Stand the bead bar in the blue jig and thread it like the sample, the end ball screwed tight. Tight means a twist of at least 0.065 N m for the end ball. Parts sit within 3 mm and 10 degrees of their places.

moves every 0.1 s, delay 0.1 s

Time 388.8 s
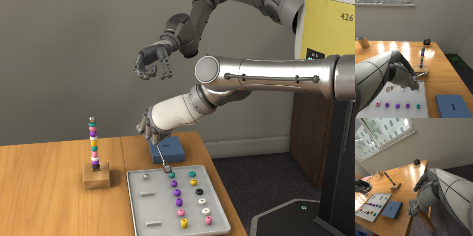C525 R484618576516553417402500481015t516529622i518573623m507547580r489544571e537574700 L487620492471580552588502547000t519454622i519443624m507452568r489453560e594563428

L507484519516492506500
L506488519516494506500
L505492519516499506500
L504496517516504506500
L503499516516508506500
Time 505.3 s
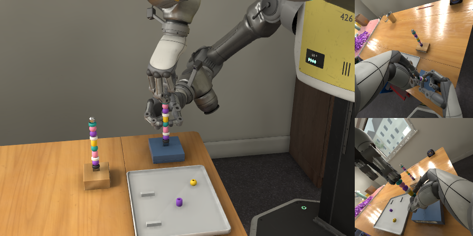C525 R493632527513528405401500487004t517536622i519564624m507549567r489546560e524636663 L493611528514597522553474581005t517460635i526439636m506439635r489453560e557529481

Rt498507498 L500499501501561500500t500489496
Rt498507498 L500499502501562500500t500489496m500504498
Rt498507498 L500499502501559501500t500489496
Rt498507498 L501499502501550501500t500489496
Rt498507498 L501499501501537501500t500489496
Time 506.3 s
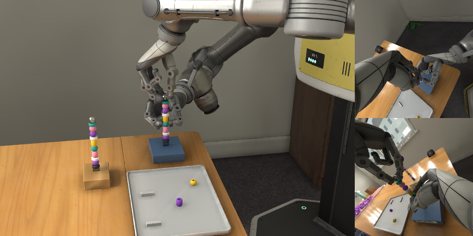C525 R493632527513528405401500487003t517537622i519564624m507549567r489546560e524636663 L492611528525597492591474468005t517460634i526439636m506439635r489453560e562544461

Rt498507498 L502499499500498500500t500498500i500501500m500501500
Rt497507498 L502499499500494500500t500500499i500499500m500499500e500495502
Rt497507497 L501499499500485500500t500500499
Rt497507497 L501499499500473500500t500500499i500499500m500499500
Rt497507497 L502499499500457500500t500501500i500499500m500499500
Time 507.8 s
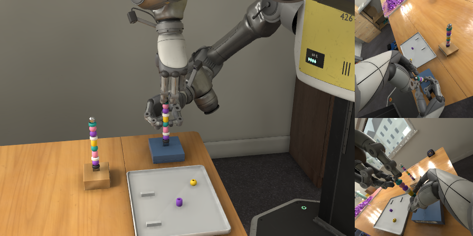C525 R493632527513528405401500487004t517536622i519564624m507549567r489546560e524636663 L493611528490597524467474591016t516465634i526433636m506433635r489456569e554531488

Rt497507498 L503500501500438500500e491519508
Rt497507498 L502499502500438499500
Rt497507498 L502499502500438499500
Rt497507498 L502500503500439500500
Rt497507497 L501500502500439501500
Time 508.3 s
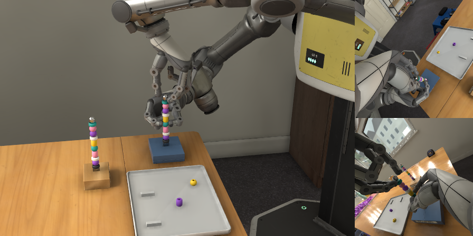C525 R493632527513528405401500487004t517536622i519564624m507549567r489546560e524636663 L493611528475597502404475511017t516466634i526433636m506433635r489457571e550538491

Rt497507497 L500499502501439501500
Rt497507498 L500499501501438500500e507500478
Rt497506498 L500499501501438500500
Rt497506498 L499499501501438501500
Rt497506498 L499499500501438501500
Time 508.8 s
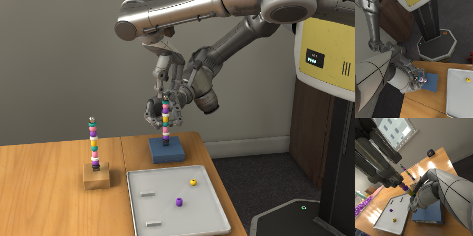C525 R493632527513528405401500487004t517536622i519564624m507549567r489546560e524636663 L492611529490596476456474414017t516466634i526433636m506433635r489457571e554538479

Rt497507498 L499498499501438501500
Rt497507498 L499498499500438501500
Rt497507498 L499499499500442501500
Rt497507498 L500499499501450502500
Rt497507498 L500499499501463502500
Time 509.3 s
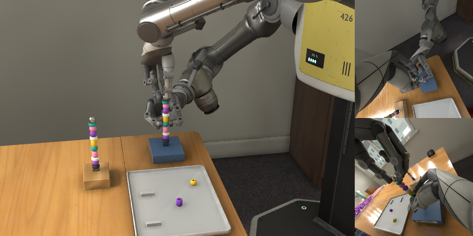C525 R493632527513528405401500487004t517537622i519564624m507549567r489546560e524636663 L492611528514596477545473415017t516466634i526433636m506433635r489457571e561527474

Rt497507498 L501498498500480501500
Rt497507498
Rt497507497 L501499500500499501500
Rt497507497 L501499500
Rt497507498
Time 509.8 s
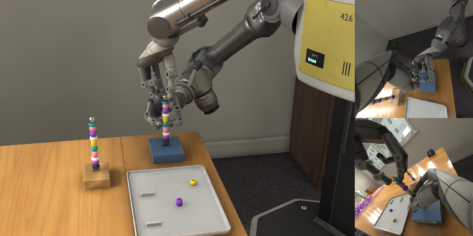C525 R493632527513528405401500487003t517537622i519564624m507549567r489546560e524636663 L492611528518597482566474429017t516466634i526433636m506433635r489457571e564520477

Rt497506498 Lt500499500i500503499m501501500
Rt497506498 Lt501496500i500507499m501504500
Rt497506498
Rt497507498 Lt501496500m500505500
Rt497507498 Lt500499500i500499500m500505500
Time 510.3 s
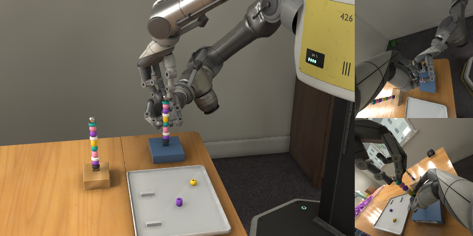C525 R493632527513528405401500487004t517536622i519564624m507549567r489546560e524636663 L492611528518597482566474429010t516463634i526438635m507437635r489457571e564519476

Rt497507498 Lt500501500m500505500
Rt497507498 Lt500498500i500501500m500500499
Rt497507497 Lt501492498i499504499m499501498r500500499
Rt497507497 L502499500500502500500t501493498m499500499r500500497
Rt497507498 L502499500500512500500m500502499
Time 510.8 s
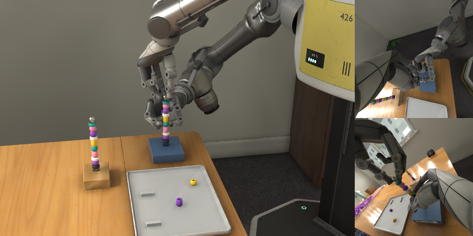C525 R493632527513528405401500487004t517536622i519563624m507549567r489546560e524636663 L492611528518597482565474429008t516462634i526438635m507439635r489457570e564519476

Rt497506498 L502499500500526500500t500495498m500503499r500500497
Rt497507498 L502500500500542500500t500494498i499504499r500500497
Rt497507498 L503500501500554500500t500493498r500500497e484535498
Rt497507498 L503499501500560500500t500492498i499505499m500503499r500500497
Rt497507498 L504499500500561500500t500490497i499506498m500504498r500499497
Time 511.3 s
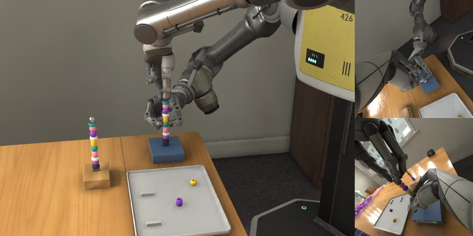C525 R493632527513528405401500487004t517536622i519563624m507549567r489546560e524636663 L492611528499597474498474403007t517461634i525438636m507439635r489457565e558533474

Rt497507498 L504500500500561499500t500490497r500499497
Rt497507498 L504500499500562499500t500490497
Rt497507498 L503499499499562500500t500490497r500499498
Rt497507497 L503499498499562500500t500490497
Rt497507497 L503499498499562500500t500490497m500503499r500499499
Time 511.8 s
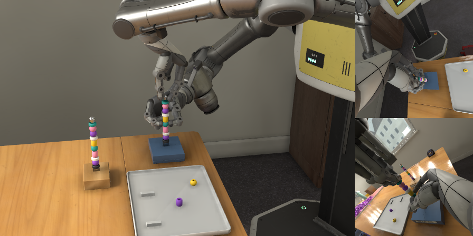C525 R493632527513528405401500487004t517536622i519563624m507549567r489546560e524636663 L492611528478597487418474449006t517461634i525439635m507440634r489455562e552541482

Rt497507498 L503500498499561500500t500490497r500498499e494495524
Rt497506498 L502499497499561500500t500490497
Rt497506498 L501499497498561500500t500490497
Rt497507498 L500499497499562501500t500490497
Rt497507498 L500499498499562501500t500490497
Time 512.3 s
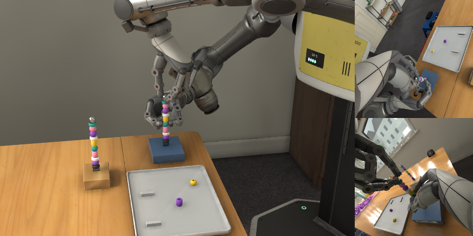C525 R493632527513528405401500487004t517536622i519563624m507549567r489546560e524636663 L493611528478597513417474550006t517461634i525439635m507439635r489453560e551538491

Rt497507498 L500499498499562501500t499490497
Rt497507498 L499499498499562500500t499490497e509484491
Rt497507498 L499499499500562500500t499490497
Rt497507498 L499499499500561500500t499490497
Rt497507498 L499499499500561501500t499490497
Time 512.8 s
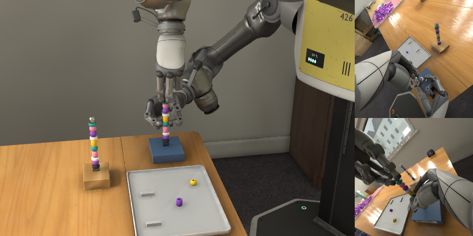C525 R493632527513528405401500487004t517536622i519563624m507549567r489546560e524636663 L493611528502597526507474596006t517461634i525439635m507439635r489453560e555530486

Rt497507497 L499499500500562501500t499490497
Rt497507497 L499499501501562501500t499490497
Rt497507498 L500499502501561500500t499490497e509513469
Rt497506498 L500499502501561500500t499490497
Rt497506498 L501499503501560500500t499490497
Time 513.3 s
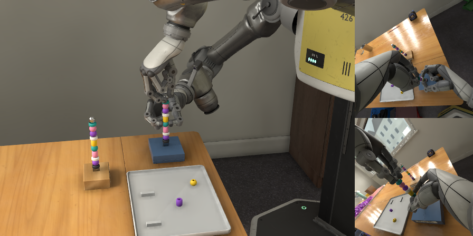C525 R493632527513528405401500487003t517536622i519563624m507549567r489546560e524636663 L493611528524596510589474537006t517461634i525439635m507439635r489453560e560532472

Rt497507498 L501499502501553501500t499491497
Rt497507498 L501499501501542501500t499491497
Rt497507498 L501499500502525500500t499491497
Rt497507498 Lt499491497
Rt497507498 L501499500501501500500t499491497
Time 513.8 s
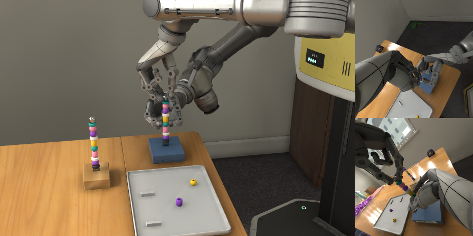C525 R493632527513528405401500487004t517536622i519563624m507549567r489546560e524636663 L492611528525597492591474468006t517461634i525439635m507439635r489453560e562544461

Rt497507498 Lt498491497
Rt497507498 L501499500500500500500t498491497
Rt497507497 Lt499493498i499504499m500502499
Rt497507497 L502499499500499500500t500498500i500501500m500501500
Rt497507498 L502499499500495500500t500501500i500499500m500499500
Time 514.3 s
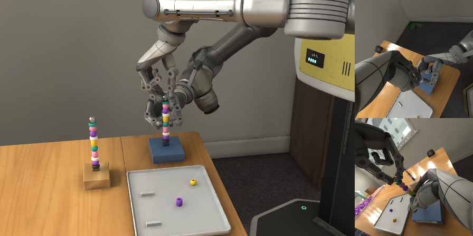C525 R493632527513528405401500487003t517536622i519563624m507549567r489546560e524636663 L492611528525597492591474468007t517461634i525439636m507439635r489453560e562544461

Rt497507498 L501499499500486500500
Rt497507498 L501500499500474500500t500501500i500499500m500499500
Rt497507498 L502499499500458500500i500499500m500498500
Rt497507498 L503499498499446500500t500502500i500497500m500496500e496471526
Rt497507498 L503499498499440500500t500502499
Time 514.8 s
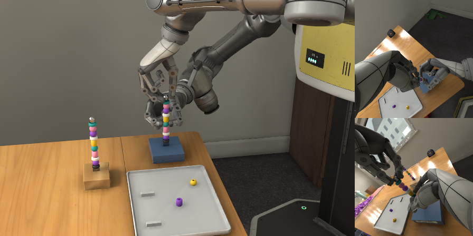C525 R493632527513528405401500487004t517536622i519563624m507549567r489546560e524636663 L493611528526596505596474513010t516464634i526437636m507437635r489453560e562538464

Rt497507497 L503499498499438500500m500497500
Rt497507497 L503499498499437500500t500500499m500498501
Rt497507498 L503499498499438500500t500500501i500499500r500502504e487494535
Rt497506498 L504499500499438500500t500500501r500501506
Rt497506498 L504499500499438500500i500499500r500501506
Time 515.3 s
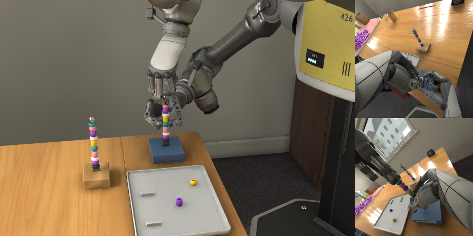C525 R493632527513528405401500487003t517537622i519563624m507549567r489546560e524636663 L493611528508596525532474591015t516465634i526434636m507434635r489454562e558529480

Rt497507498 L504500501500438499500r500501506
Rt497507498 L503500501500438499500r500502505
Rt497507498 L503500502500438499500
Rt497507498 L504499502500438500500r500501502e490517511
Rt497507498 L503499502500438500500e493516505
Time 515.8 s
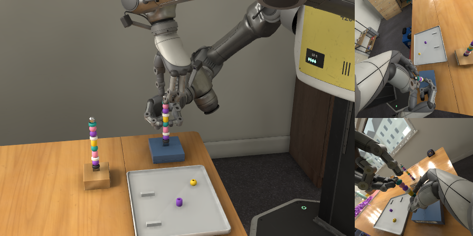C525 R493632527513528405401500487004t517536622i519563624m507549567r489546560e524636663 L493611528481597518433474569016t516465634i526434636m507434635r489457570e552534490

Rt497507498 L502499502500438500500
Rt497507498 L501500502500438500500
Rt497507498 L501500502500439500500
Rt497507498 L500499502501439500500
Rt497507497 L500499502501438501500e507501477
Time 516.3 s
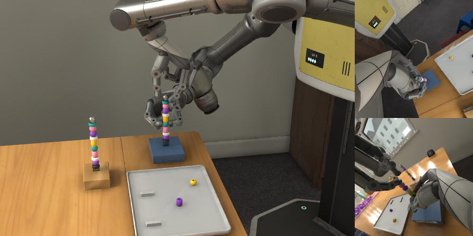C525 R493632527513528405401500487004t517536622i519563624m507549567r489546560e524636663 L493611529476597491408474472016t516465634i526434636m507434635r489457571e550541488

Rt497507497 L500499501501438501500
Rt497507498 L500499501501438501500
Rt497506498 L499499500501438501500
Rt497506498 L498499500501438501500e516478481
Rt497507498 L499499499501438501500
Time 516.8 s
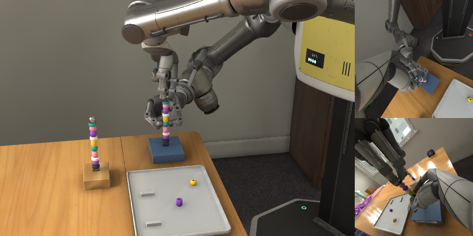C525 R493632527513528405401500487004t517536622i519563624m507549567r489546560e524636663 L492611528497596473484473405016t516465634i526434636m507434635r489457571e556537476

Rt497507498 L499498499501440501500
Rt497507498 L500498498501449501500
Rt497507498 L500499498500461502500
Rt497507498 L501499498500479502500
Rt497507498
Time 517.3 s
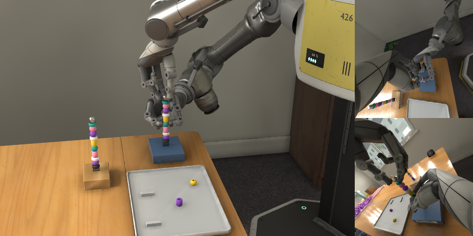C525 R493632528513528405401500487004t517536622i519563624m507549567r489546560e525636663 L492611528518597481565474429016t516465634i526434636m507434635r489457571e564520476

Rt497507498
Rt497507497 L501499500500500500500
Rt497507497
Rt497507498
Rt497506498
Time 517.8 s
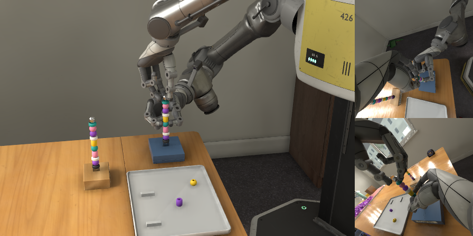C525 R493632527513528405401500487003t517537622i519563624m507549567r489546560e524636663 L492611528518597482566474429016t516465634i526434636m507434635r489457571e564520477

Rt497506498
Rt497507498
Rt497507498 Lt501496500i500504500m500504500
Rt497507498 Lt501495500i500506500m500505500
Rt497507498 Lt501495500i500506500m500505500
Rt497507498 Li500506500m500506500
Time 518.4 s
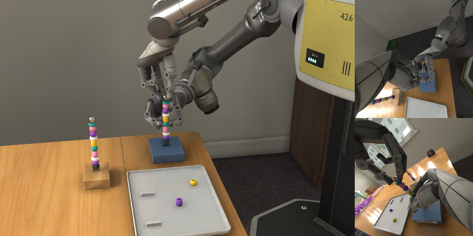C525 R493632527513528405401500487004t517536622i519563624m507549567r489546560e525636663 L492611528518597482566474429009t516462635i526437636m507437636r489457571e564520477

Rt497507498 Lt500496499i499502499m500502499
Rt497507497 Lt501491497i499503498m499503498r500499498
Rt497507497 Lt501486495i499504497m499504496r500500497
Rt497507497 Lt501488496r500500497
Rt497507498 L502499500500507500500t501490497i498507498r500500497
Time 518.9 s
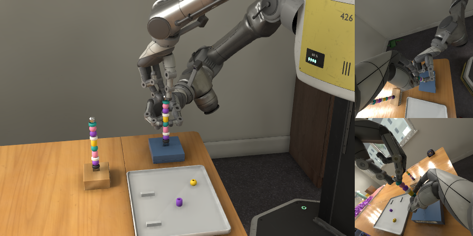C525 R493632527513528405401500487003t517536622i519563624m507549567r489546560e524636663 L492611528518597482566474429006t517460634i526437636m506439635r489456569e564520477

Rt497506498 L502499501500520500500t500491497i498509497m500503499r500500497
Rt497506498 L502499501500536500500t500494498i498507498m500501500r500500497
Rt497507498 L503499501500550500500t500494498r500500497
Rt497507498 L503499501500558500500t500493498i498507498r500499497
Rt497507498 L503499501500561500500t500491497m500502499r500499497
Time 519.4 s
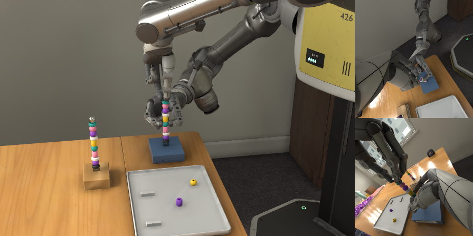C525 R493632527513528405401500487004t517536622i519563624m507549567r489546560e524636663 L492611528502597474507474404006t517460634i526437636m506440634r489456564e559533473

Rt497507498 L504500500500562500500t500490497i499508497
Rt497507498 L504500500500562499500t500490497r500499498
Rt497507498 L504499499499562499500t500490497
Rt497507498 L503499499499562500500t500490497r500499499e488506531
Rt497507498 L503499498499562500500t500490497r499499499
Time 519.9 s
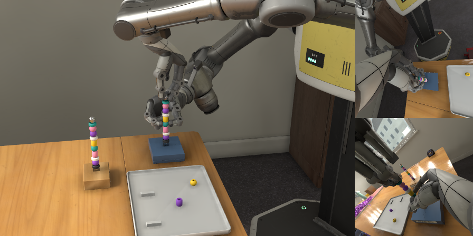C525 R493632527513528405401500487004t517536622i519563624m507549567r489546560e525636663 L492611529479597484423474442005t517460634i526438635m506440634r489455561e553541481

Rt497507498 L503499497499562500500t500490497
Rt497507498 L502499497499562500500t500490497m500502500
Rt497507498 L501499497499561500500t500490497
Rt497507497 L501499497499561500500t499490497i498508498
Rt497507497 L500499498499562501500t499490497e504483504
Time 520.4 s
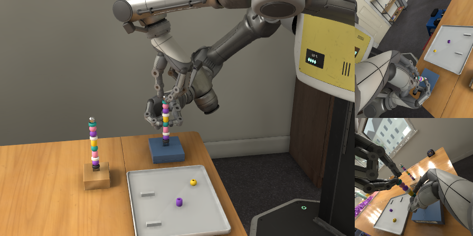C525 R493632527513528405401500487004t517536622i519563624m507549567r489546560e524636663 L493611529478596514418474551005t517460634i526438635m506440635r488454560e551538490

Rt497507498 L500499498499562501500t499490496i498508497
Rt497506498 L499499498499562501500t499490497
Rt497506498 L499500498499562500500t499490497
Rt497507498 L499499499500562500500t499490497m501500500
Rt497507498 L499499500500562500500t499489497
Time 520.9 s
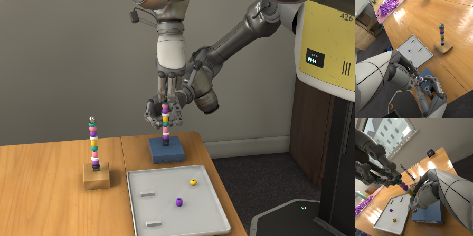C525 R493632527513528405401500487004t517536622i519563624m507549567r489546560e524636663 L493611528500597526499474597005t517460634i526439635m506441634r488454560e554531487

Rt497507498 L499499501500561501500t499489497e511498474
Rt497507498 L499499501501561501500t499489497
Rt497507498 L500499501501561500500t499490496
Rt497507498 L500500501501562500500t499490496
Rt497507498 L500500502501562500500t499490496
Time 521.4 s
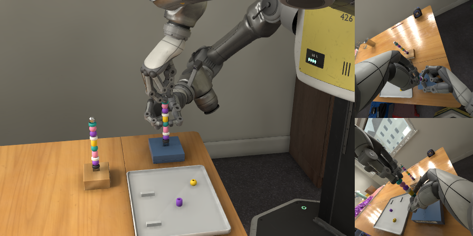C525 R493632527513528405401500487004t517536622i519563624m507549567r489546560e524636663 L493611528525596510590474535005t517460634i526438635m507440635r488454560e561534470

Rt497507498 L501499502501556501500t499490497
Rt497507497 L501499501501547501500t499490497e502526482
Rt497507497 L501499501501532500500t499490497
Rt497507498 L501499501501515500500t499490497
Rt497507498 Lt499490497
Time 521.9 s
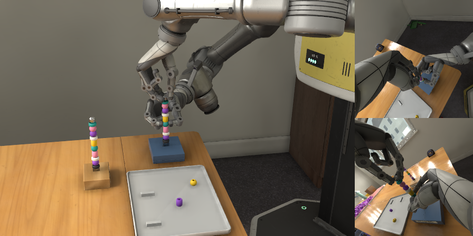C525 R493632527513528405401500487003t517536622i519563624m507549567r489546560e524636663 L492611528525597492591474469005t517460634i526438635m507440635r488454560e562543462

Rt497506498 Lt499490497
Rt497507498 Lt499490497
Rt497507498 Lt499495499i499504499
Rt497507498 L502499499500498500500t500500499i500501500
Rt497507498 L502499499500492500500t500501500i500499500m500499500
Rt497507498 L501499499500482500500
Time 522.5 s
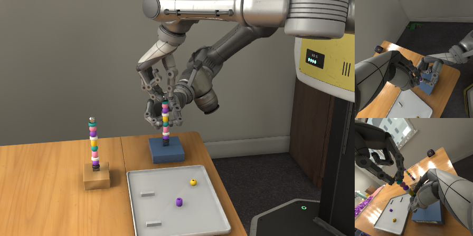C525 R493632527513528405401500487004t517536622i519563624m507549567r489546560e524636663 L492611528525597492592474469006t517461634i527437636m507440635r488454560e562544461

Rt497507498 L501499499500468500500t500501500i500499500m500498500
Rt497507498 L502499499500452500500i500499500m500498501
Rt497507497 L503499498500442500500t500503499i500496499m500495500
Rt497507497 L503499498499438500500t500502500i500497500m500495501e492477532
Rt497507498 L503500497499438500500i500498500m500495500
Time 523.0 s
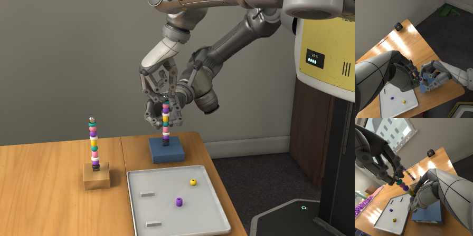C525 R493632527513528405401500487004t517536622i519563624m507549567r489546560e524636663 L493611528524597510592474530010t516463634i527435635m507438635r488454560e561534468

Rt497507498 L503500498499438500500m500496500r500501502
Rt497506498 L503500499499438500500i499500500m500499500r500501505e487497535
Rt497507498 L504499500499438499500t500501500r501501506
Rt497507498 L504499501500438499500r501501506
Rt497507498 L504499501500438499500r501501505
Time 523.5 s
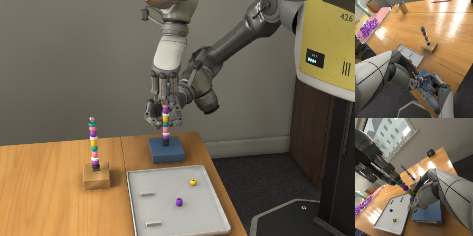C525 R493632527513528405401500487004t517536622i519563624m507549567r489546560e524636663 L493611528502597526514474596016t516465634i526433635m507433635r489455565e556529484

Rt497507498 L504499501500439499500r500501505
Rt497507498 L504500502500439500500
Rt497507498 L503500502500438500500
Rt497507498 L502500502500438499500e493518504
Rt497507497 L501499502500438499500
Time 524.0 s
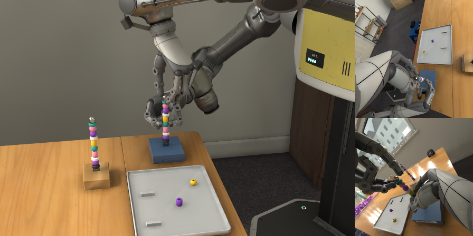C525 R493632527513528405401500487004t517536622i519563624m507549567r489546560e524636663 L493611529478596514421474555017t516466634i526433635m507433635r489456571e551537491

Rt497507497 L501499503500438500500
Rt497507498 L501499502500439501500
Rt497506498 L501500501500438500500
Rt497506498 L500499501501438500500e508498477
Rt497507498 L499499501501439501500
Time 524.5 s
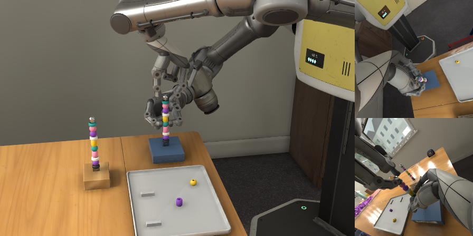C525 R493632527513528405401500487004t517536622i519563624m507549567r489546560e524636663 L493611529480597484421474445017t516466634i526433635m507433635r489456571e552541483

Rt497507498 L499499501501439501500
Rt497507498 L499499500501438501500
Rt497507498 L499499499501438501500
Rt497507498 L499498499500438501500
Rt497507498 L500499499500443501500
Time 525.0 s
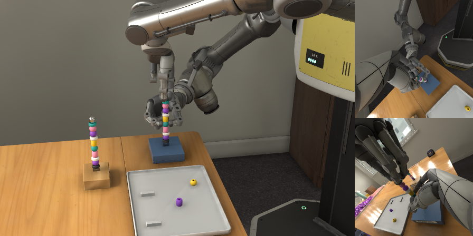C525 R493632527513528405401500487004t517536622i519563624m507549567r489546560e524636663 L492611528503596474503473404017t516466634i526433635m507433635r489456571e558534474

Rt497507498 L500498499500453502500
Rt497507498 L500499498501468502500
Rt497507497 L501498498501485501500
Rt497507497 L501499499
Rt497507498 L501499500500500501500
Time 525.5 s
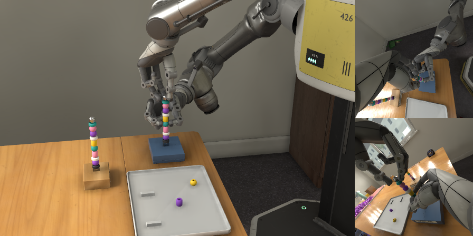C525 R493632528513528405401500487004t517536622i519563624m507549567r489546560e524636663 L492611528519597482565474429017t516466634i526433635m507433635r489456571e564521476

Rt497506498
Rt497506498 L502499500
Rt497507498
Rt497507498
Rt497507498
Rt497507498
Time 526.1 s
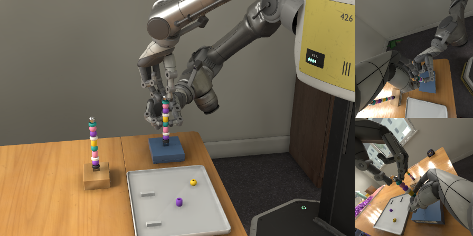C525 R493632527513528405401500487004t517536622i519563624m507549567r489546560e524636663 L492611528518597482565474429017t516466634i526433635m507433635r489456571e564520476

Rt497507498 Lt500497500i500504500m500503500
Rt497507498 Lt501495500i500505500m500504500
Rt497507498 Li500505500m500504500
Rt497507498 Lt501496500i500506500m500505500
Rt497507497 Lt500501500i500504500m500499500
Rt497507497 Lt500496499i499502499m500501499
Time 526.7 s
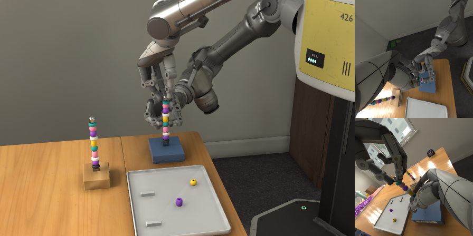C525 R493632527513528405401500487004t517536622i519563624m507549567r489546560e524636663 L492611528518597482565474429009t516463635i526439636m507438636r489456571e564520476

Rt497507498 Lt501490497i499502498m500502498r500500497
Rt497507498 Lt501490497
Rt497506498 L502499500500507500500t501491497i499504498m500503499r500500497
Rt497507498 L502499500500520500500t500493498r500500497
Rt497507498 L502500501500536500500t500493498r500500497
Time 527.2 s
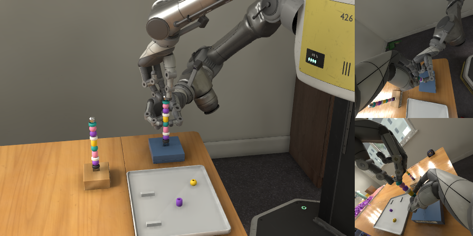C525 R493632528513528405401500487004t517536622i519563624m507549567r489546560e524636663 L492611528517597480560474424007t517460634i526438635m507438634r489456568e564521475

Rt497507498 L503500501500550500500t500493498i499506499r500500497
Rt497507498 L503499501500558500500t500492498r500499497
Rt497507498 L503499500500561500500t500490497i499506498m500503499r500499497
Rt497507498 L504500500500562500500t501489496r500499497
Rt497507497 L504500499499562500500t500490496r500499497e483516528
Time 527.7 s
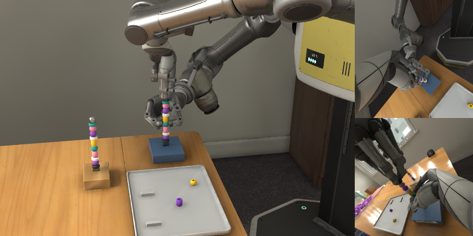C525 R493632527513528405401500487004t517536622i519563624m507549567r489546560e524636663 L492611529493597475475474407006t517461634i526439636m507439634r489455563e557537474

Rt497507497 L504499499499562499500t500490497i498506498
Rt497507497 L503499499499562499500t500490497r500499498
Rt497507498 L503499498499562500500t500490497r500499499
Rt497506498 L502499497499562500500t500490497i499507498
Rt497506498 L502499497499562500500t500490497
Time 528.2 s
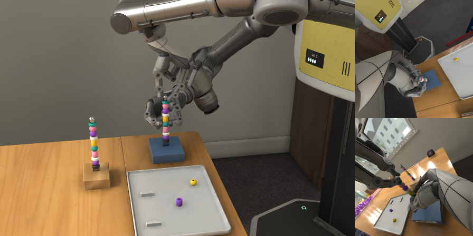C525 R493632527513528405401500487003t517536622i519563624m507549567r489546560e524636663 L493611529474597498404474491006t517460634i525438636m507439634r489454560e550541488

Rt497507498 L501499498499562500500t500490497
Rt497507498 L501500497499562501500t500490497
Rt497507498 L500500497499562501500t500490497e505483503
Rt497507498 L499499497499562501500t500490497m499502500
Rt497507498 L499499498499562501500t500489497
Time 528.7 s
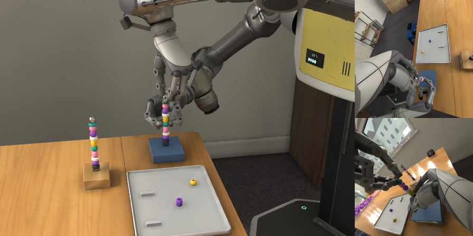C525 R493632527513528405401500487004t517536622i519563624m507549567r489546560e524636663 L493611528484596521440474576005t517461634i526439636m507440634r489454560e551536490

Rt497507498 L499499499500561500500t500489497
Rt497507498 L499499499500561500500t500489497m500501500
Rt497507498 L499500500500561501500t500490497
Rt497507498 L499500501500562501500t500490496e511497474
Rt497507498 L499500501500562500500t500490497
